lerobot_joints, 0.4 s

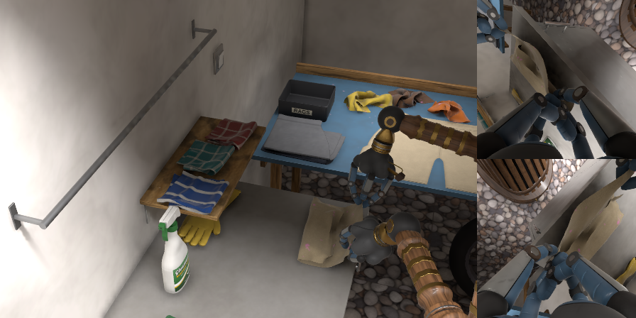R joints -19 -27 29 123 32 -90 -5, 383 -277 984, 17 31 -94, 98 -1 18, 0, tips 0 -11 180, -25 0 113, 0 6 176, 16 0 147. L joints -84 -30 20 119 -7 -55 64, 378 -64 982, 46 -43 -78, -86 0 -51, 0, tips 0 3 174, -25 0 113, -1 -15 180, 16 0 147. Torso joints 665. Base. Camera 279 1205 2206, 27 -76 -59, -95 -32 -1
{"right_j1.pos": -19.2, "right_j2.pos": -27.5, "right_j3.pos": 29.1, "right_j4.pos": 122.9, "right_j5.pos": 31.9, "right_j6.pos": -89.6, "right_j7.pos": -5.2, "right_grip.pos": 0, "right_thumb_x.pos": 0.0, "right_thumb_y.pos": -10.6, "right_thumb_z.pos": 179.6, "right_index_x.pos": -25.1, "right_index_y.pos": 0.0, "right_index_z.pos": 112.6, "right_middle_x.pos": 0.0, "right_middle_y.pos": 6.2, "right_middle_z.pos": 175.6, "right_ring_x.pos": 16.2, "right_ring_y.pos": -0.3, "right_ring_z.pos": 147.0, "left_j1.pos": -83.8, "left_j2.pos": -30.2, "left_j3.pos": 20.5, "left_j4.pos": 119.5, "left_j5.pos": -7.0, "left_j6.pos": -55.5, "left_j7.pos": 64.0, "left_grip.pos": 0, "left_thumb_x.pos": 0.0, "left_thumb_y.pos": 3.5, "left_thumb_z.pos": 173.6, "left_index_x.pos": -25.3, "left_index_y.pos": -0.1, "left_index_z.pos": 112.7, "left_middle_x.pos": -0.5, "left_middle_y.pos": -14.6, "left_middle_z.pos": 180.2, "left_ring_x.pos": 16.3, "left_ring_y.pos": -0.1, "left_ring_z.pos": 147.2, "t1.pos": 665.1, "forward.pos": 0.0, "left.pos": 0.0, "turn_left.pos": 0.0}

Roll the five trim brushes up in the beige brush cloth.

{"right_j1.pos": -19.7, "right_j2.pos": -26.0, "right_j3.pos": 29.9, "right_j4.pos": 124.0, "right_j5.pos": 31.1, "right_j6.pos": -91.6, "right_j7.pos": -4.6, "right_grip.pos": 0, "right_thumb_x.pos": 0.0, "right_thumb_y.pos": -3.6, "right_thumb_z.pos": 173.9, "right_index_x.pos": -25.9, "right_index_y.pos": 0.0, "right_index_z.pos": 113.9, "right_middle_x.pos": 0.0, "right_middle_y.pos": 3.2, "right_middle_z.pos": 174.1, "right_ring_x.pos": 20.2, "right_ring_y.pos": -0.3, "right_ring_z.pos": 142.5, "left_j1.pos": -85.2, "left_j2.pos": -28.1, "left_j3.pos": 26.0, "left_j4.pos": 120.8, "left_j5.pos": 2.0, "left_j6.pos": -61.8, "left_j7.pos": 59.2, "left_grip.pos": 0, "left_thumb_x.pos": 0.0, "left_thumb_y.pos": 1.4, "left_thumb_z.pos": 172.5, "left_index_x.pos": -26.1, "left_index_y.pos": 0.0, "left_index_z.pos": 113.4, "left_middle_x.pos": 0.3, "left_middle_y.pos": -3.2, "left_middle_z.pos": 174.1, "left_ring_x.pos": 20.0, "left_ring_y.pos": 0.0, "left_ring_z.pos": 143.0, "t1.pos": 666.3, "forward.pos": 0.1, "left.pos": 0.0, "turn_left.pos": 0.0}
